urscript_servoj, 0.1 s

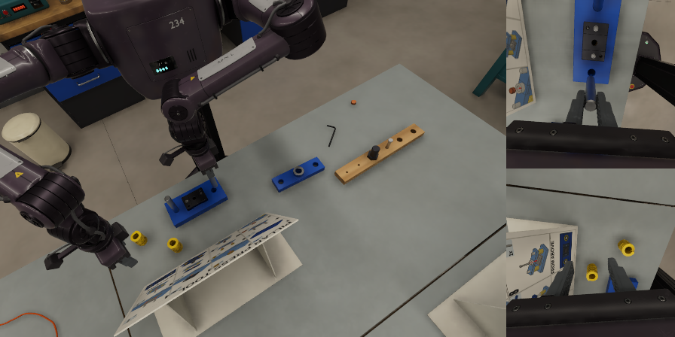R joints 117 55 -129 102 -71 12 26, 479 -314 167, 0 0 -100, -95 -30 0, 52. L joints 103 4 -108 111 -70 6 111, 334 -42 142, 0 1 -100, -100 -8 0, 17. Torso joints 822. Base. Camera 817 -53 856, -51 16 -85, 43 90 -9
servoj([2.0466, 0.9542, -2.2439, 1.7766, -1.2443, 0.2044, 0.4623]) # right
rq_move(135) # right
servoj([1.7991, 0.0664, -1.8883, 1.9325, -1.2173, 0.1051, 1.9292]) # left
rq_move(214) # left
set_torso([0.822])
set_base([0.000, 0.000, 0.0000])

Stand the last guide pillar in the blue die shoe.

servoj([2.0466, 0.9520, -2.2427, 1.7772, -1.2450, 0.2049, 0.4649]) # right
servoj([1.7758, 0.0274, -1.9040, 1.9046, -1.2006, 0.0830, 1.9400]) # left
rq_move(254) # left
set_base([0.000, 0.000, -0.0002])
